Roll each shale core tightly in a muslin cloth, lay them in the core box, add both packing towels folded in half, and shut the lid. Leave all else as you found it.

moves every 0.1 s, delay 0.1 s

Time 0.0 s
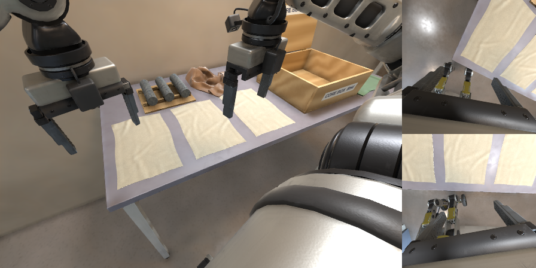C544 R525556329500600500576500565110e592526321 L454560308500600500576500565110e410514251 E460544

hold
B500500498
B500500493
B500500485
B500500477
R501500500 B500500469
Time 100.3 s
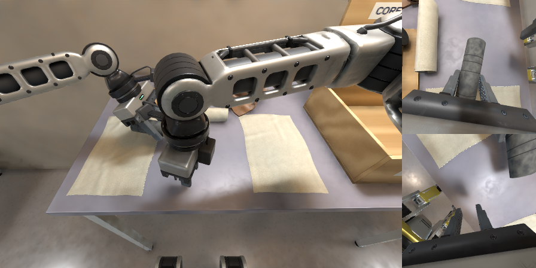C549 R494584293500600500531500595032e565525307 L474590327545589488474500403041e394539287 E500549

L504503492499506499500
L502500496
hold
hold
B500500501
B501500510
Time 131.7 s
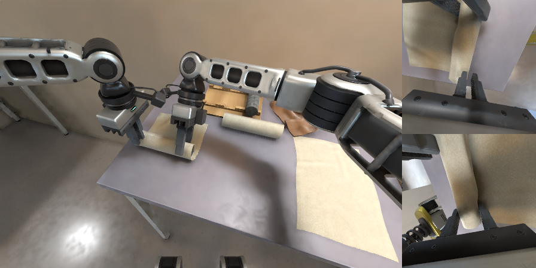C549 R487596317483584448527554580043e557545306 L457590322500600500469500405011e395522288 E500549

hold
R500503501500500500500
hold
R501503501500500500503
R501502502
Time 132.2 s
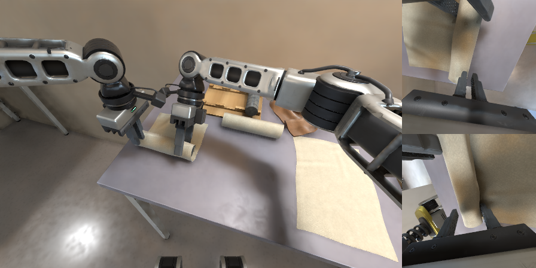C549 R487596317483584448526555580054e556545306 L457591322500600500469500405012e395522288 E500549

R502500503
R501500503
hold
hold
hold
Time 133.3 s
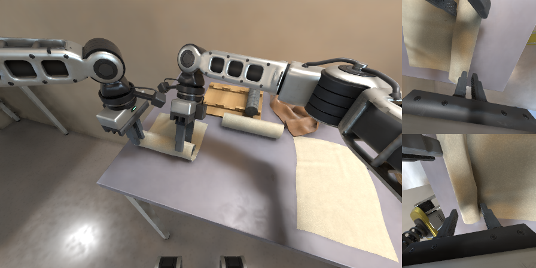C549 R488592320486589457528545585052e558540307 L457590322500600500469500405011e395522288 E500549

R500491501512500496500
R499492498513500496494
R498493495513500496500
R498495493513500495487
R497498491512500496500
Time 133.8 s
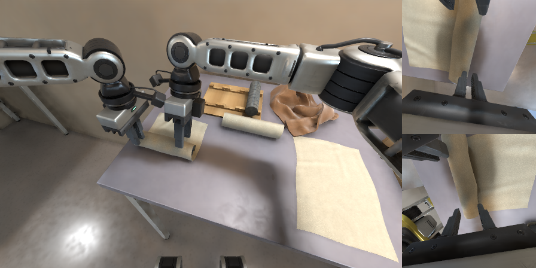C549 R488588319492597477530525592040e560535307 L457590322500600500469500405011e395522288 E500549

R496500489510500497488e497489501
R496501488509500497500e495490501
R496501489509500497497e495490500
R497503493507500498500e496493500
R499503497e498498500
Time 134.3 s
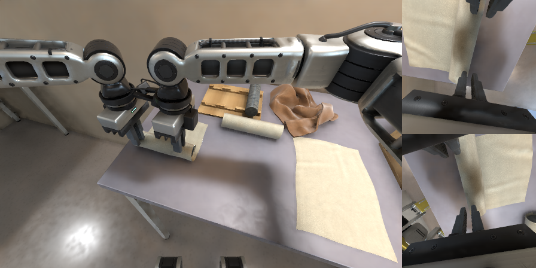C549 R486588313499600498531502595012e558528308 L457590322500600500469500405011e395522288 E500549

R500504499501500499500e499501500
R500506499
R499505500
R499504500
R500503500
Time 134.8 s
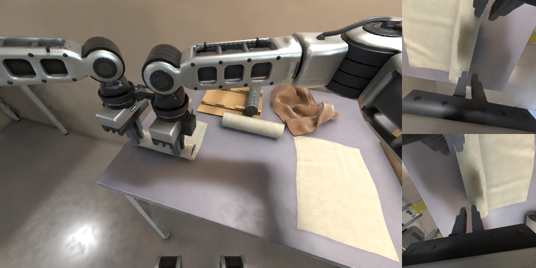C549 R485590313500600500531500595012e557529308 L457590322500600500469500405011e395522288 E500549

hold
hold
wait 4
R501501502
R501501503 L501501502
R502501505 L501501505
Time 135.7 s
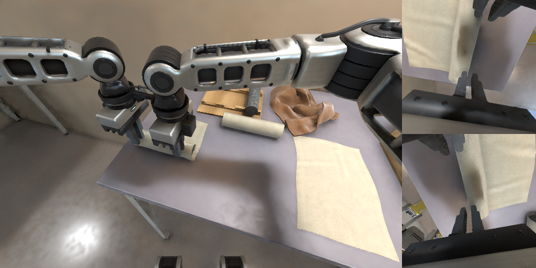C549 R485590313500600500531500595012e557529308 L457590322500600500469500405012e395522288 E500549

R502502507 L502501507
R503502508 L503501508
R503502509 L503501509
R503502510 L503502510
R504502511 L503502510
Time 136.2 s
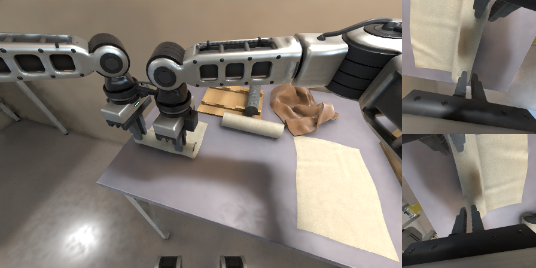C549 R487590317500600500531500595012e558529308 L458590326500600500469500405011e397522290 E500549

R504502511 L503502510
R504502510 L503503510
R504502510 L503503509
R504503510 L503502509
R504503511 L503502510
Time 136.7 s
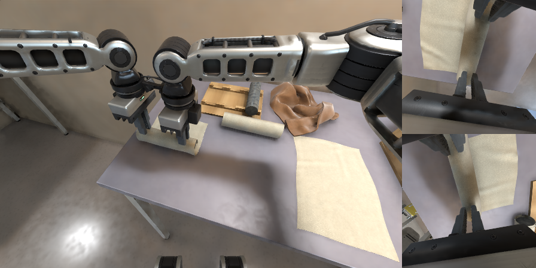C549 R488590323500600500531500595012e559529308 L460590332500600500469500405012e401523293 E500549

R504503511 L503502510
R504502510 L503502510
R504503510 L503502510
R504503510 L503503510
R504503510 L503503509
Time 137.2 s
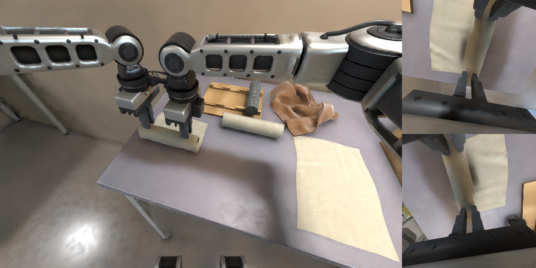C549 R490590328500600500531500595012e559530308 L462590337500600499469499405012e405523296 E500549

R504503510 L503502509
R504503510 L503503510
R504503510 L503503510
R504503510 L503503510
R503504509 L503504509
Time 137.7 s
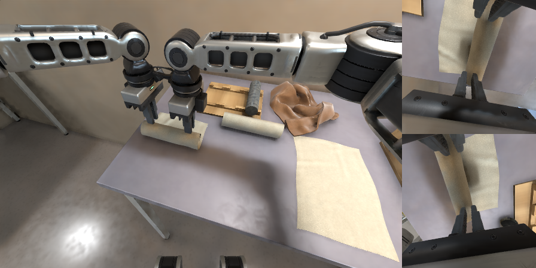C549 R492590333500600500531500595012e559530308 L464590342500600499469499405012e408524298 E500549

R503504508 L502504508
R502503506 L502504506
R502503505 L501503504
hold
hold
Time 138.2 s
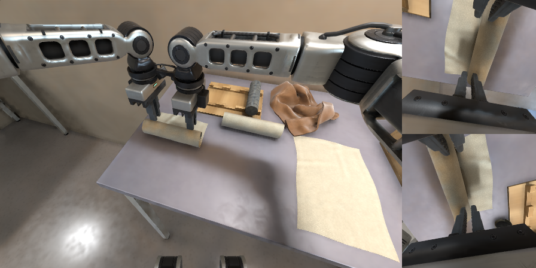C549 R493590336500600500531500595012e559531308 L465590345500600499469499405011e411525299 E500549

L500502500
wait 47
R500501500 L500501500
R500500500 L500499500
R500498500 L500497500
R500496500 L500495500
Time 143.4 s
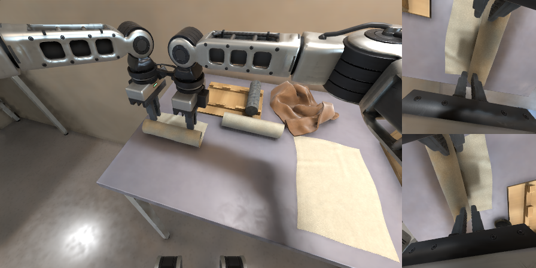C549 R493590336500600500531500595012e559531308 L465590345500600499469499405012e411525299 E500549

R499495497 L499495497
R498495493 L498495493
R496496487 L496496487
R494497482 L494497482
R493499480 L493500480
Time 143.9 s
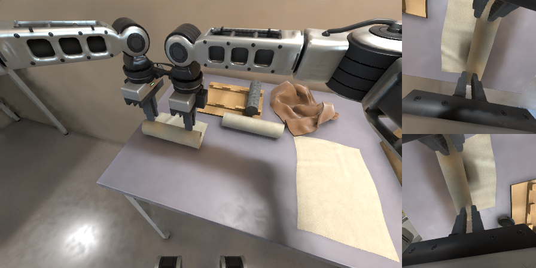C549 R491588331500600500531500595012e560529308 L463588340500600500469499405012e406523296 E500549

R494501481 L493502481
R495503486 L495503486
R497504491 L497504491e494498496
R499505496 L499505496
R500505499 L500504499
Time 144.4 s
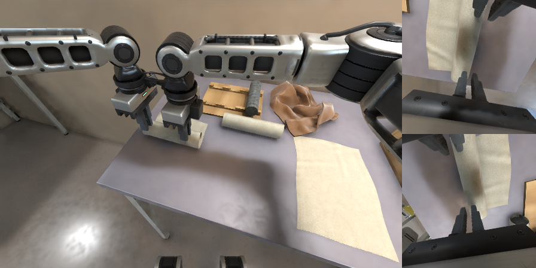C549 R489589324500600500531500595012e559530308 L461589333500600500469499405012e402524294 E500549

R500504500 L500504500
R500503500 L500503500
hold
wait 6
R500502501 L500502501
R501502503 L501502502
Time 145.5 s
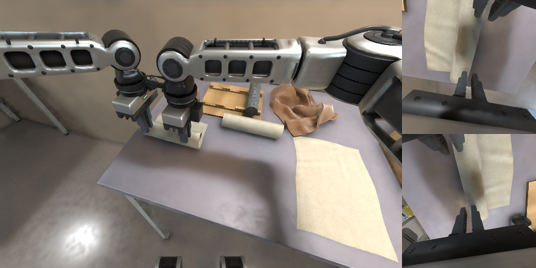C549 R489591324500600500531500595012e559531308 L461591333500600500469500405011e402524294 E500549

R501502504 L501501504
R502502506 L502501506
R503502507 L502501507
R503502508 L503502508
R503502509 L503502509
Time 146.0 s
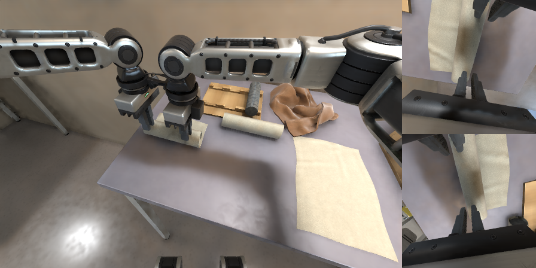C549 R490590327500600500531500595012e559531308 L462590336500600500469500405012e404524295 E500549

R503502509 L503503509
R503502509 L503503509
R504503510 L503503509
R504502509 L503503509
R503502509 L503502509
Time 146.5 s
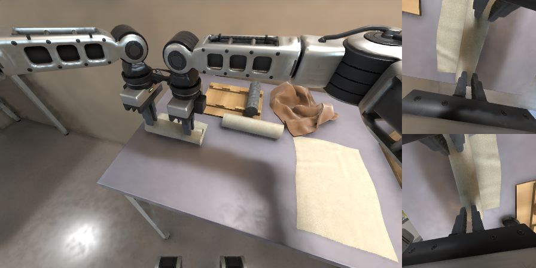C549 R492590332500600500531500595012e560531308 L463590341500600500469500405012e408525297 E500549

R503502509 L503503509
R503502510 L503503509
R503502509 L503503509
R503502509 L503502509
R503502509 L503503509
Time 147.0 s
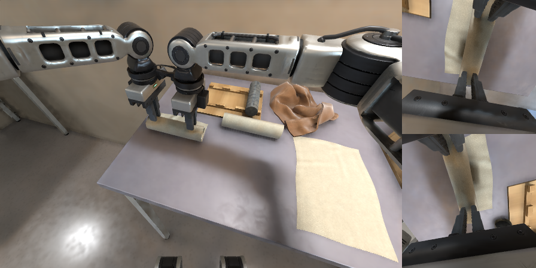C549 R493590336500600500531500595012e559532308 L465590345500600500469499405012e411525299 E500549

R504503510 L503503509
R504503510 L503503509
R503503509 L503503509
R503503509 L503503509
R504503510 L503503509
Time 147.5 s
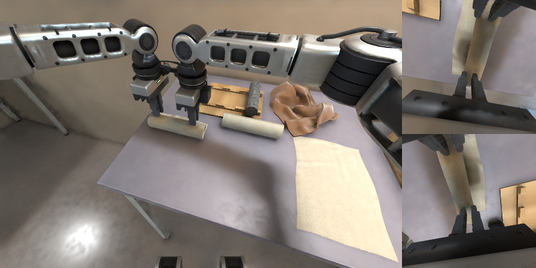C549 R494590341500600500531500595012e558532308 L466590350500600499469499405012e415526301 E500549

R504503510 L503504510
R504503509 L503504509
R503504509 L503504508
R503504508 L503504507
R503504506 L502504506
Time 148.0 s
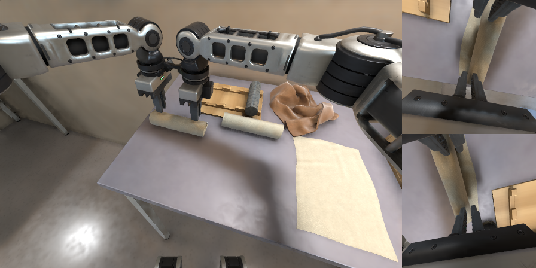C549 R496590346500600500531500595012e557532308 L468591355500600499469499405011e420527303 E500549

R502503504 L501504505
R501503502 L501503503
hold
hold
hold
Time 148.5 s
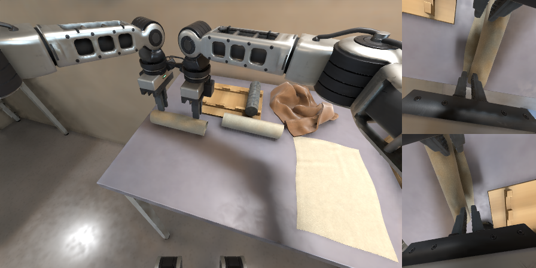C549 R497590348500600500531500595012e557532308 L469591357500600499469499405011e421528304 E500549

R500501500 L500501500
R500500500 L500500500
R500499500 L500497500
R500497499 L500495499
R499495497 L499494497
R499495494 L498495494
R496496488 L496496488
R494497483 L494497482
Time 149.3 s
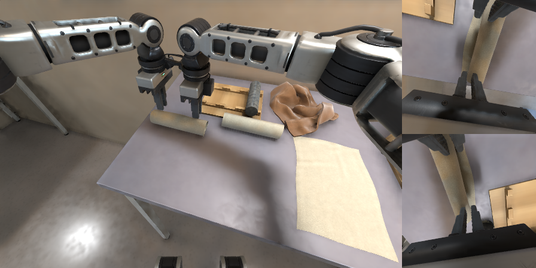C549 R496589346500600500531500595012e558532308 L468589355500600499469499405012e418526302 E500549

R493499480 L493499480
R494501480 L493501480
R495503485 L495503485
R497504491 L497504490
R498505495 L498505495
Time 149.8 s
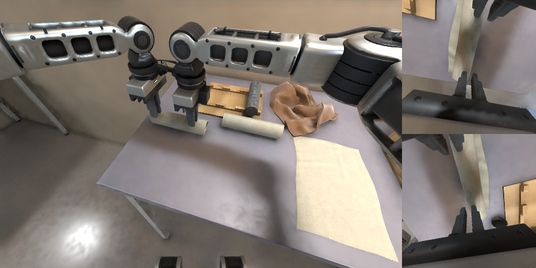C549 R493589337500600500531500595012e559532308 L465588346500600500469500405012e411526299 E500549

R499505498 L499505499
R500504500 L500504500
R500503500 L500503500
L500502500
R500501500
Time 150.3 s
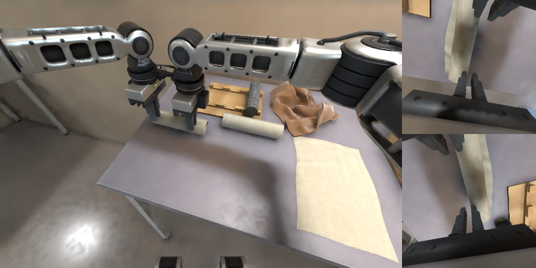C549 R493591336500600500531500595012e559533308 L464591345500600499469499405012e410527299 E500549

hold
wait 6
R501501502 L501502502
R501501503 L501502503
R502501505 L502503505
R502502507 L502503507
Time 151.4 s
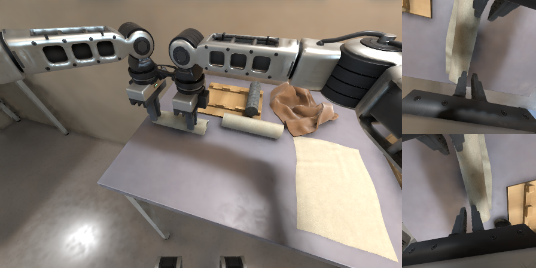C549 R493591337500600500531500595012e559533308 L465591346500600500469500405011e411527300 E500549

R503502509 L503503508
R503502509 L503503508
R503503509 L503503509
R503503510 L503503509
R503503510 L503504509
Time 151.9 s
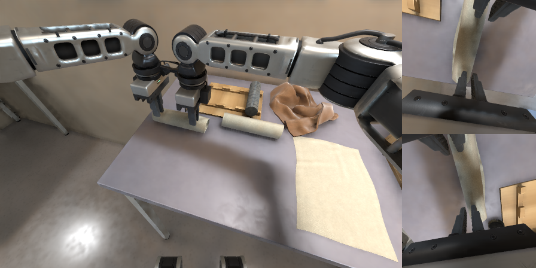C548 R495590342500600500531500595012e558533308 L467590351500600500469500405012e415528301 E500549

R503503510 L503504509
R503503509 L502503509
R503503509 L502503509
R503503509 L503503509
R503503510 L503503510
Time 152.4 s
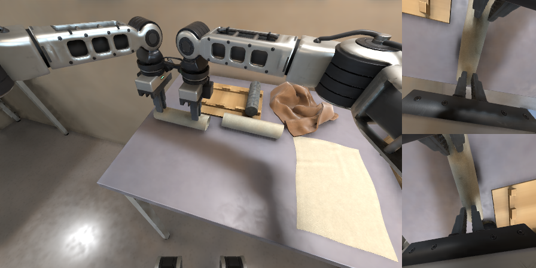C549 R496590346500600500531500595012e558533308 L468590355500600500469500405012e419528303 E500549

R503503510 L503503510
R503503509 L503503509
R503502508 L502503508
R503503507 L502503507
R502503506 L502504505
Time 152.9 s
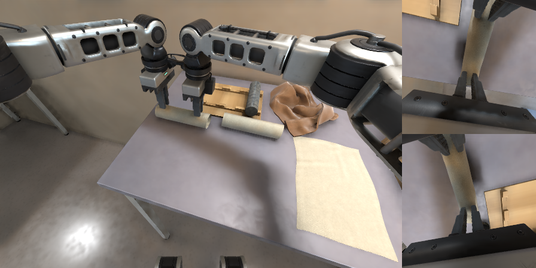C549 R498590351500600500531500595012e556533308 L470590360500600499469499405012e424529305 E500549

R502503504 L501504504
hold
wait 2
R500502500 L500502500
R500500500 L500501500
R500498501 L500498500
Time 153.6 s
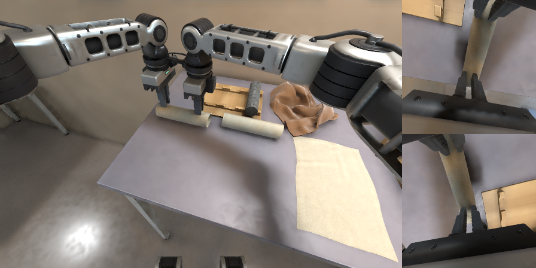C549 R498590352500600500531500595012e555533308 L470590361500600499469499405012e426529305 E500549

R500495500 L500495500
R500492500 L499493500
R500491500 L499492500
R500492500 L500492500
R500494500 L501493500
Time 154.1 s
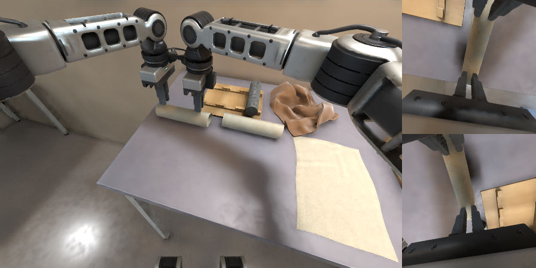C549 R498586352500600500531500595012e555532308 L470587361500600499469499405012e425527305 E500549

R500495500 L500495500
L500496500
R500498500
hold
hold
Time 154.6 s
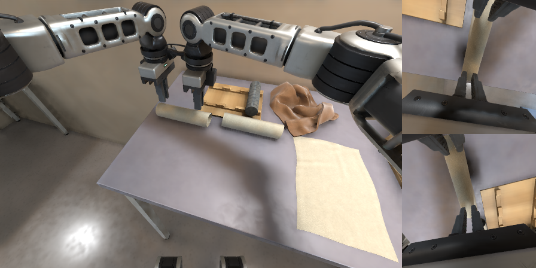C549 R498585352500600500531500595012e555531308 L470585361500600499469499405012e425527305 E500549

hold
R504500501500502500500 L500500497500499500503
R508498501501505500504 L500499493500498500506
R512496502502508500500 L499497488500497500500
R515494502502510500504 L499497484500497500505
R519493502503513500500 L501497480500496500500
